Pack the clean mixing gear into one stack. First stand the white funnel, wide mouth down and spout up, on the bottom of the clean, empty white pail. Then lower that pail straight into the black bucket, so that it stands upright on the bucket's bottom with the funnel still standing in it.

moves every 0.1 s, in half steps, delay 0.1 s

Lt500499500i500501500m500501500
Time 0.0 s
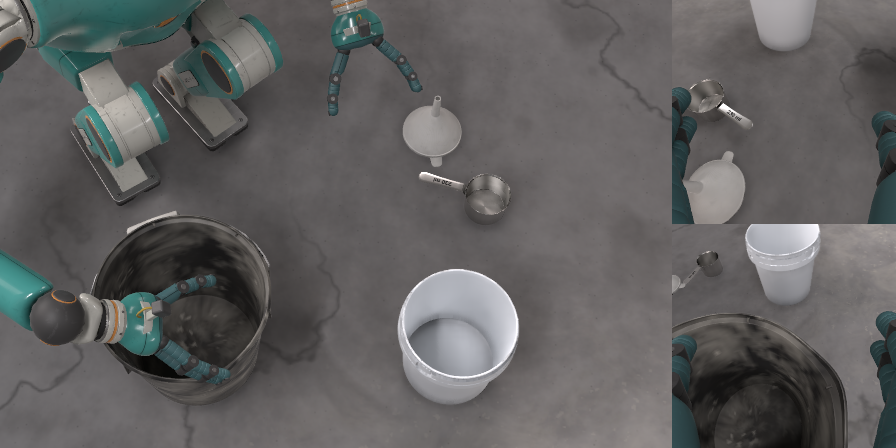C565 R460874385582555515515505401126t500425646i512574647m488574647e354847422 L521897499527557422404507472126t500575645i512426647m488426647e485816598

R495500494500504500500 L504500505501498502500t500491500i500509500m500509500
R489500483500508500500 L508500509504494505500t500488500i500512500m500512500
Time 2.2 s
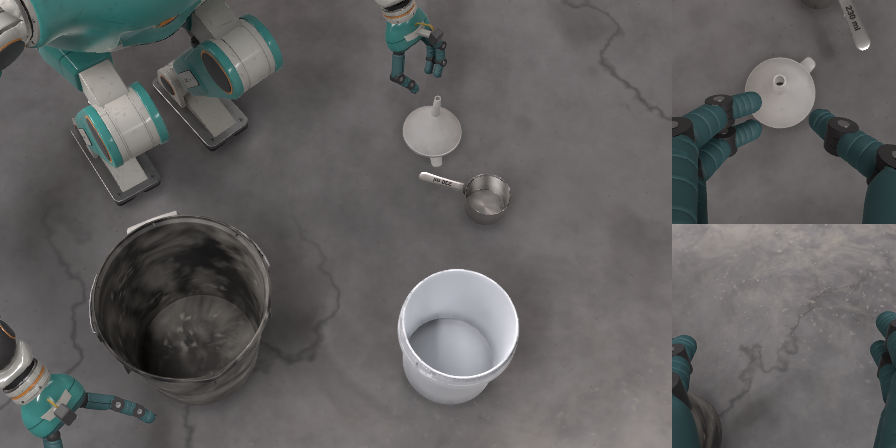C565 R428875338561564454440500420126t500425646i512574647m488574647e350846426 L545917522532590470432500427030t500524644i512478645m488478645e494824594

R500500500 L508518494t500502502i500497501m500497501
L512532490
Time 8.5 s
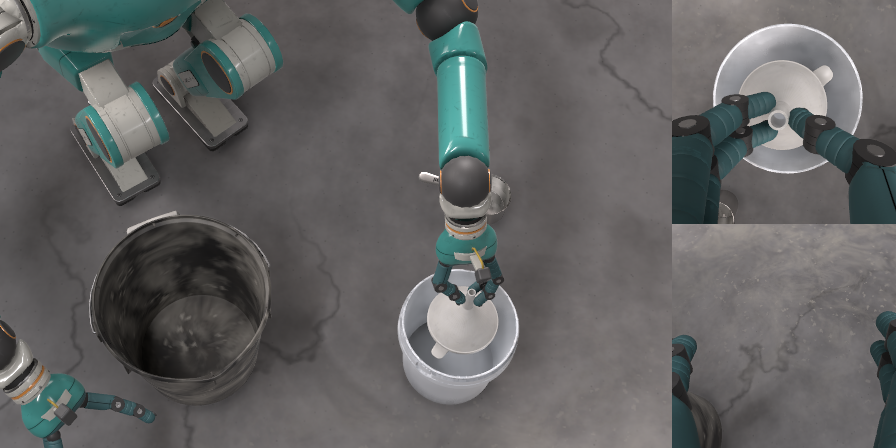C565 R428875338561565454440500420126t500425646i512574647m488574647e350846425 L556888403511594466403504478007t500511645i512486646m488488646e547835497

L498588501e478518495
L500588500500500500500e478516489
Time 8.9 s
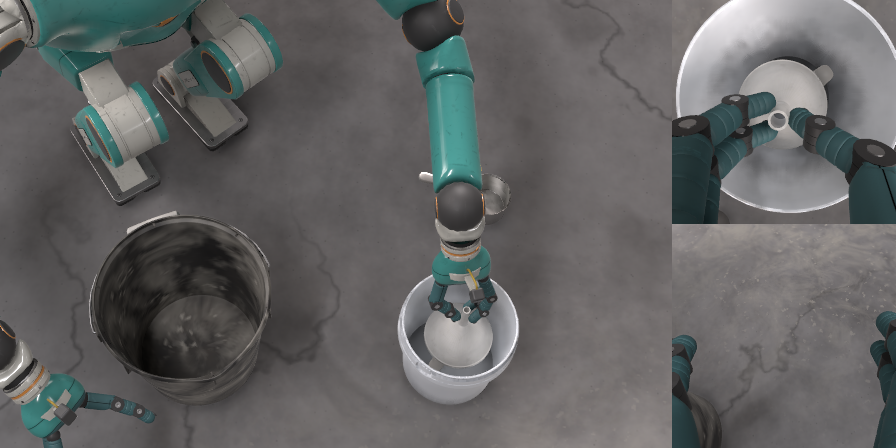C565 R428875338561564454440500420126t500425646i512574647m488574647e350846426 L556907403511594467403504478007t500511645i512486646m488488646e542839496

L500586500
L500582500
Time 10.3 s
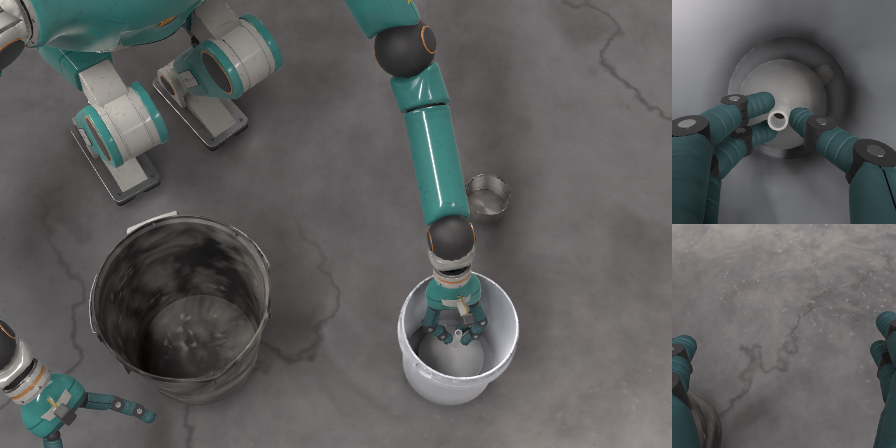C565 R428875338561564454440500420126t500425646i512574647m488574647e350846426 L556931403511593466402504478009t500512645i512485647m488488646e532843487

L500480500494496499500t500510500i500492500m500491500
L500466500490496498500t500517500i500485500m500483501
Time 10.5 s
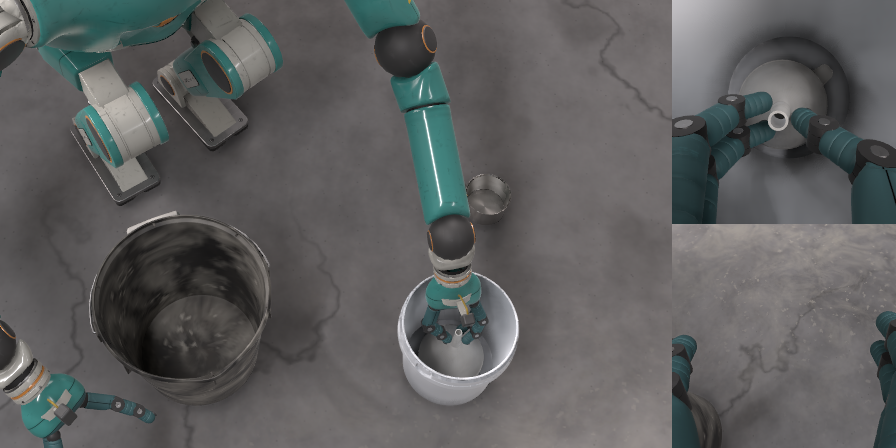C565 R428875338561564454440500420126t500425646i512574647m488574647e350846426 L556930403511593466403504478013t500515645i512483647m488486646e532843488

L500458497485496497500t500523500i500478500m500477501
L500460497479494497500t500527500i500474500m500473501e515510550
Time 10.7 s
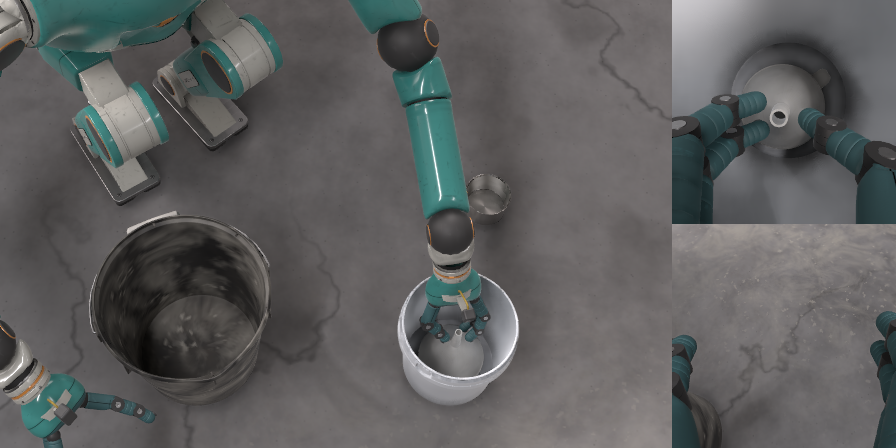C565 R428875338561564454440500420126t500425646i512574647m488574647e350846426 L556927403513592463403504476027t500522645i512477647m488479646e533844492

L498464494476492496500t500528500i500472500m500471500
L498472494477492498500t500527500i500472499m500471499
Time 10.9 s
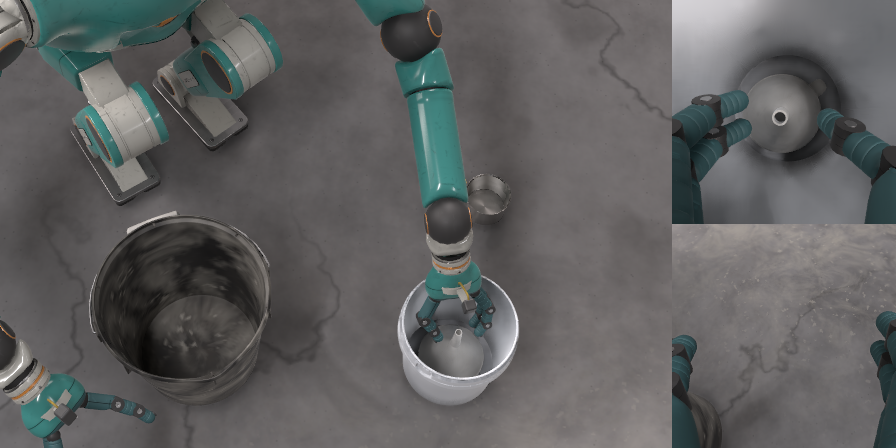C565 R428875338561564454440500420126t500425646i512574647m488574647e350846426 L556922402515589456404503474057t500538646i512462647m488464647e535845497

L499478496480494498500t500524500i500477499m500476499
L500484497486496499500t500513500
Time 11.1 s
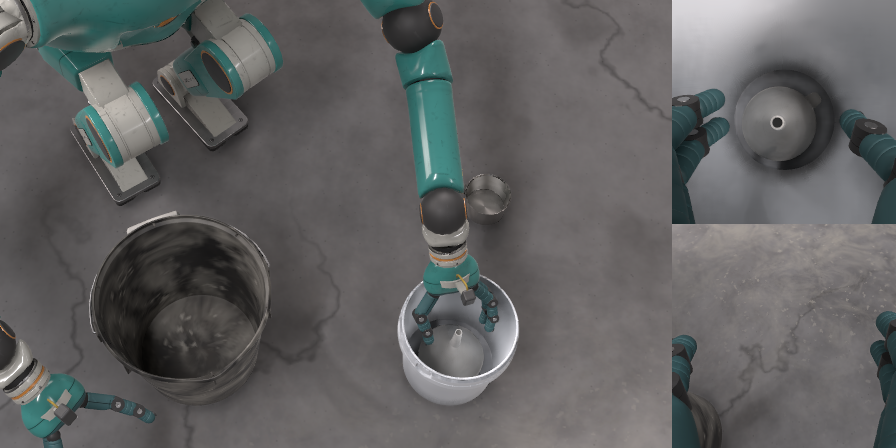C565 R428875338561564454440500420126t500425646i512574647m488574647e350846426 L556919401517585449404501471092t500555646i512445647m488446647e535847501

L500490497490496498500t500508500
L499494498t500504500i500498500
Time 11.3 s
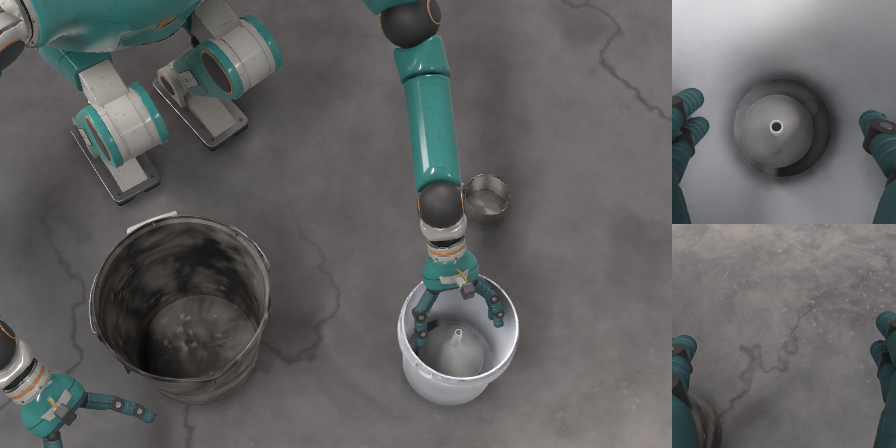C565 R428875338561564454440500420126t500425646i512574647m488574647e350846426 L556917401518582445405500469117t500567646i512433647m488433647e534848504

hold
Lt500500499
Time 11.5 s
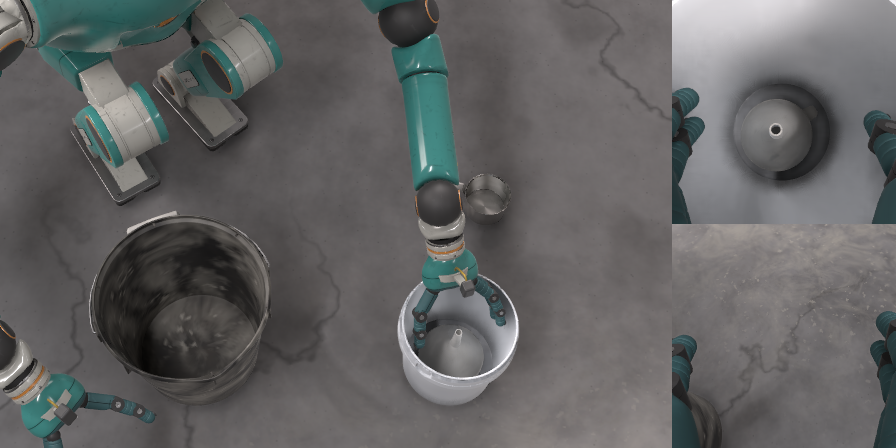C565 R428875338561564454440500420126t500425646i512574647m488574647e350846426 L556917401519580444405500468121t500570646i512431646m488432647e534849505

Lt500499500
Lt500502500i500498500m500498500
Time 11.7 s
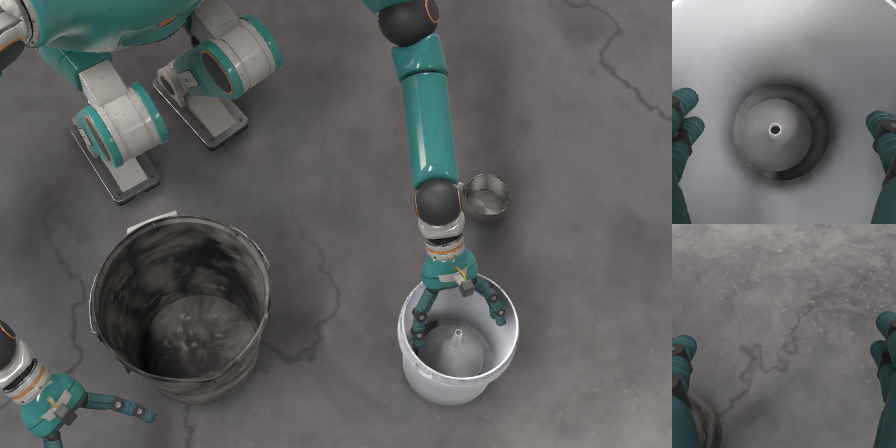C565 R428875338561564454440500420126t500425646i512574647m488574647e350846426 L556916401519580444405500468123t500571646i512431646m488431647e534849505

Lt500507497i500490496m500490496
Lt500508497i500489496m500489496
Lt500508497i500490496m500490496
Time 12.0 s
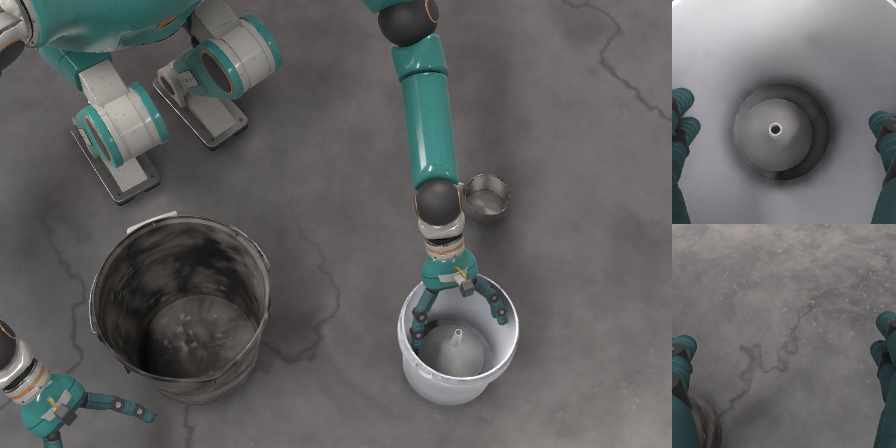C565 R428875338561564454440500420126t500425646i512574647m488574647e350846426 L556916401519580444405500468126t500574644i512426645m488427645e534849505

Lt500505498i500493497m500492496
Lt500505498i500493497m500490495
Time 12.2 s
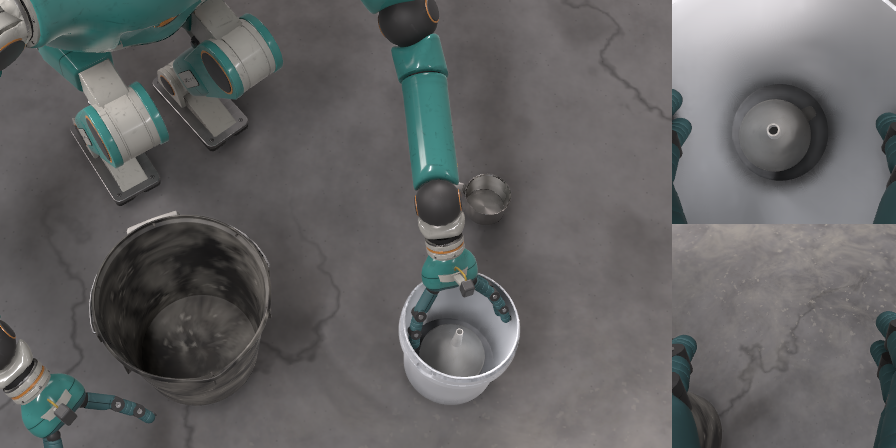C565 R428875338561564454440500420126t500425646i512574647m488574647e350846426 L556916401519580444405500468126t500577643i512421643m488423644e534849505

Lt500508496i500492496m500489495
L500502500500500500500t500510494i500490494m500489494
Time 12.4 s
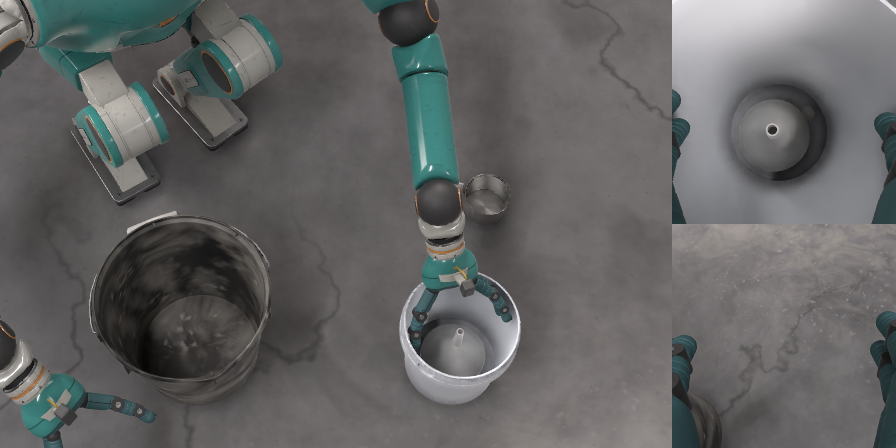C565 R428875338561564454440500420126t500425646i512574647m488574647e350846426 L556916401519580444405500468126t500576644i512420643m488422643e534848505

Lt500514492i500489494m500489494
L500502500t500515492
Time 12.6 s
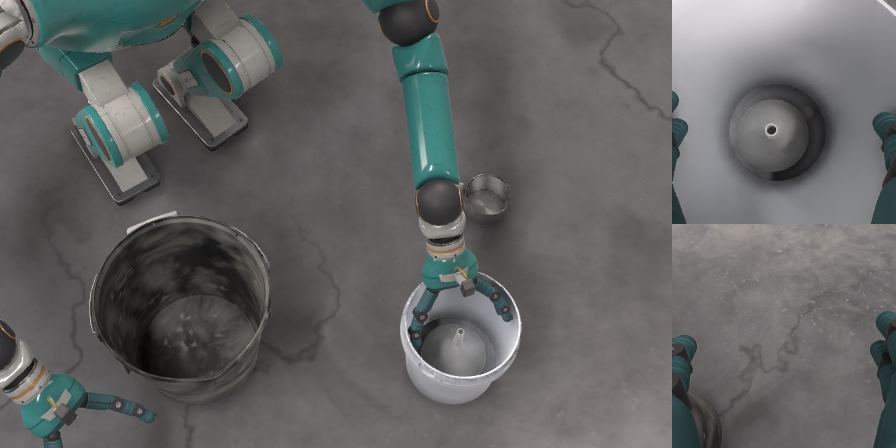C565 R428875338561564454440500420126t500425646i512574647m488574647e350846426 L556916401519580443405500468126t500575644i512419642m488421643e534848505

Lt500517491
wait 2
L500484500
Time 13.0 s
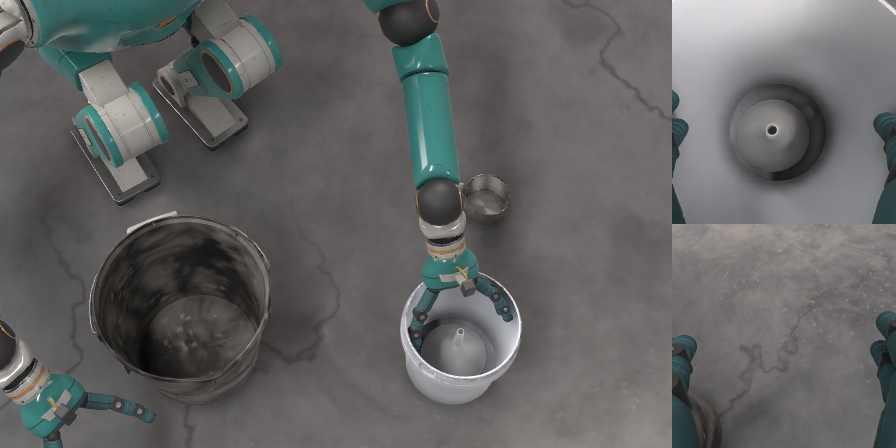C565 R428875338561564454440500420126t500425646i512574647m488574647e350846426 L556916401519580443405500468126t500576643i512419642m488421643e534848505

L500464500500502500500
L500434497
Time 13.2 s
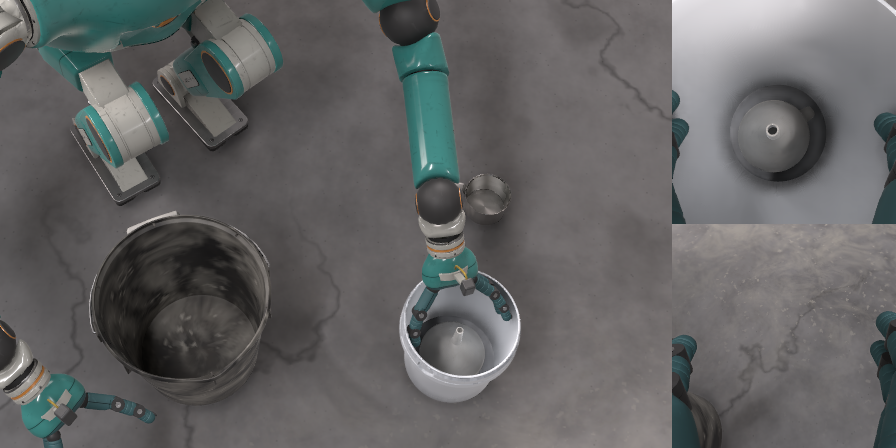C565 R428875338561565454440500420126t500425646i512574647m488574647e350846426 L556915401519580444405500468126t500576643i512420643m488421643e534848505

L496414498500504500500e531480516
L492400494500508500500e537474511
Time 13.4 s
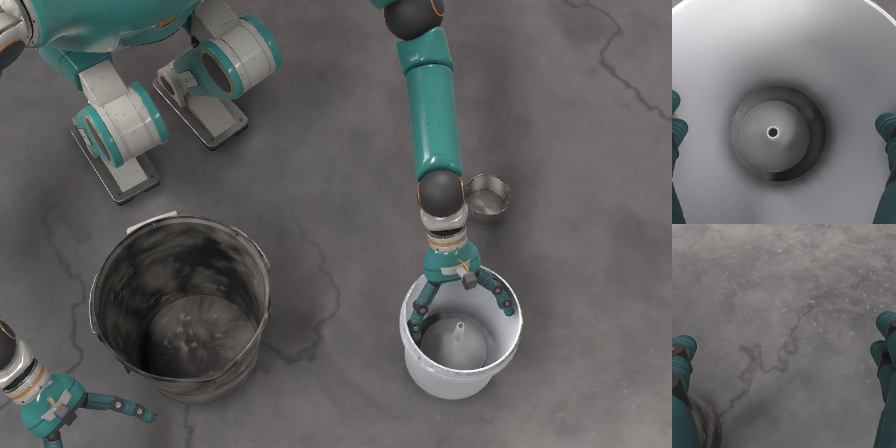C565 R428875338561564454440500420126t500425646i512574647m488574647e350846426 L555907401518580443405500469126t500577643i512420643m488421643e536848507

L483400488500510500500e533476502
L469404484500512500500e525478492
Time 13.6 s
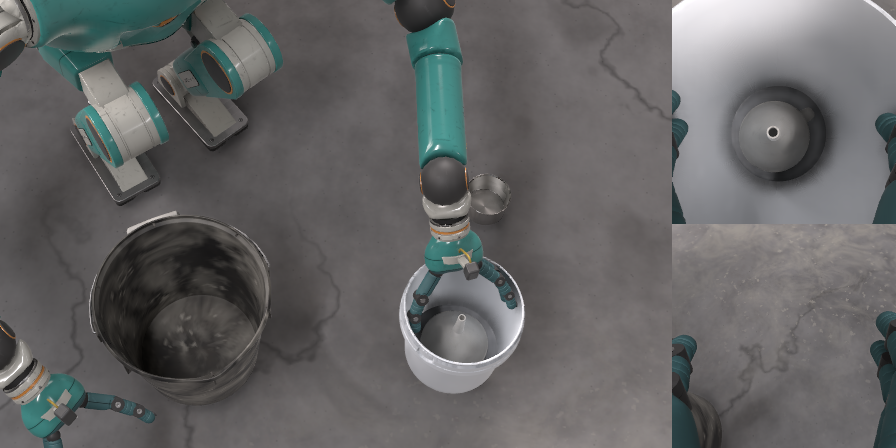C565 R428875338561564454440500420126t500425646i512574647m488574647e350846426 L554896400516580443404500472126t500577643i512420643m488421643e540845508

L459408482500516500500e521478485
L452414477500518500500e518480478
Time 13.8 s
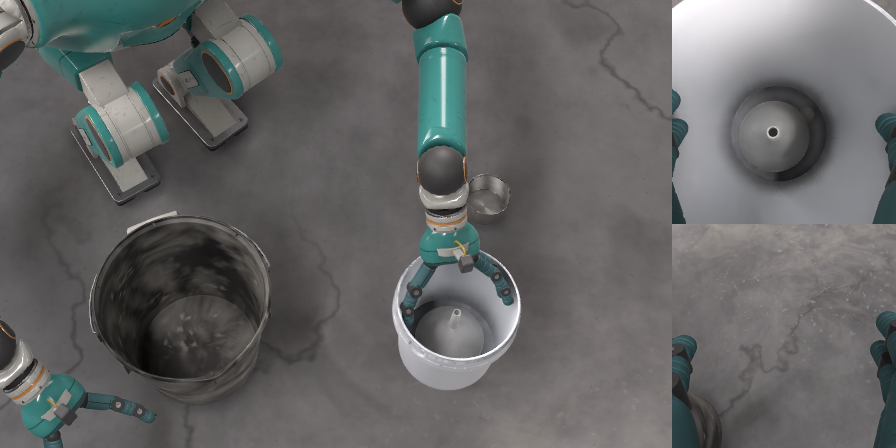C565 R428875338561564454440500420126t500425646i512574647m488574647e350846426 L551886398514580442403500476126t500577643i512420643m488421643e543843508

L446416475500518500500e514480470
L442418477500520500500e512478467
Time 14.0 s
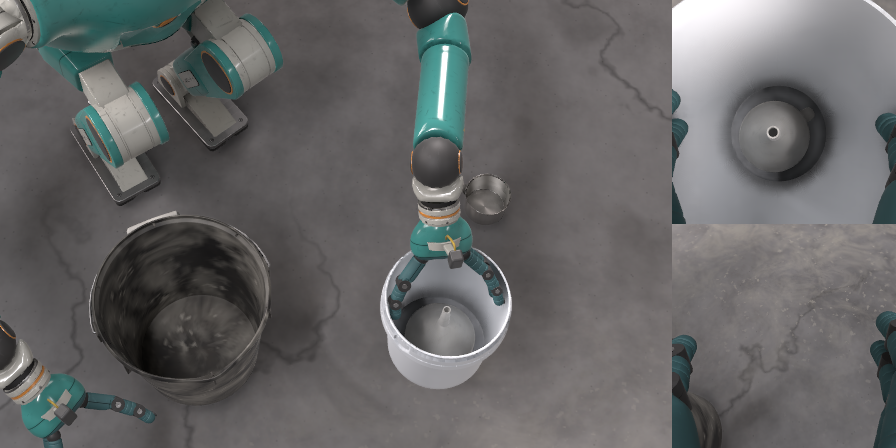C565 R428875338561564454440500420126t500425646i512574647m488574647e350846426 L545877396510580441401500483126t500577643i512420643m488421643e545840505

L442420480500520500500e509478464
L442422480500520500500e509478461
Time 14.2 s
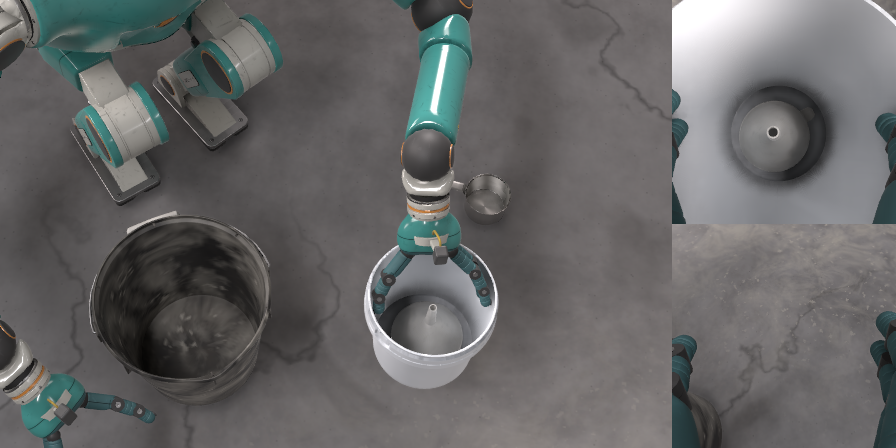C565 R428875338561564454440500420126t500425646i512574647m488574647e350846426 L539868394506580441400500491126t500577643i512420643m488421643e546838502

L438420481500520500500e506476456
L433424482500520500500e501476455
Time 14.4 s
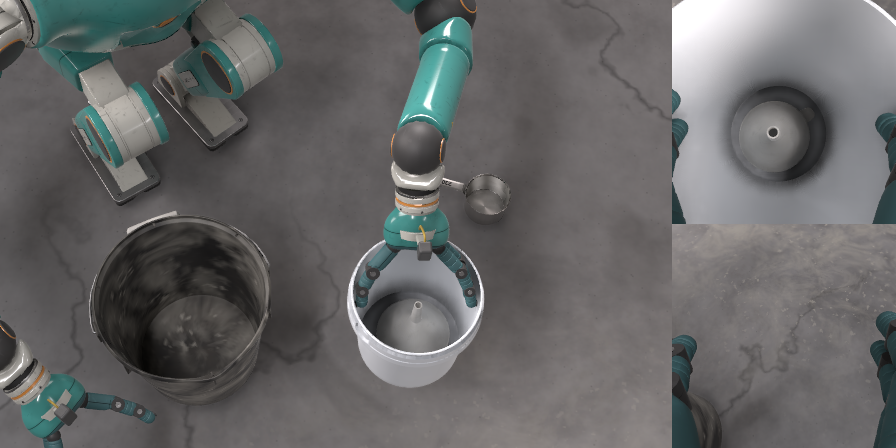C565 R428875338561564454440500420126t500425646i512574647m488574647e350846426 L532860391502580440400500498126t500577643i512420643m488421643e547836497

L429430483500522500500
L420444485500522500500
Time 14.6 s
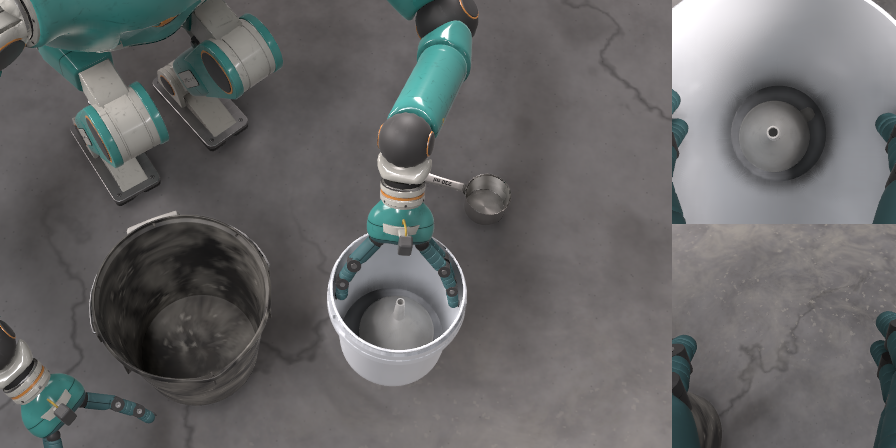C565 R428875338561564454440500420126t500425646i512574647m488574647e350846426 L525852390497580440400500505126t500577643i512420643m488421643e547833492

L412454487500522500500
L407468491498520501500
